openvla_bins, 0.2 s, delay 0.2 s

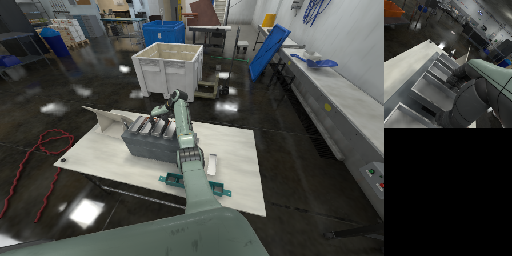R -212 -20 857, -10 68 72, -97 -22 7, 51, tips 19 20 149, 31 90 150, 8 91 151, -14 52 68. Base. Head 80 45. Camera 881, 0 -71 -71

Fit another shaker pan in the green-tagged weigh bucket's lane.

128 130 131 128 128 128 79 128 128 128 128 128 128 128 128 128 128 128 128 128 128 128 128 128
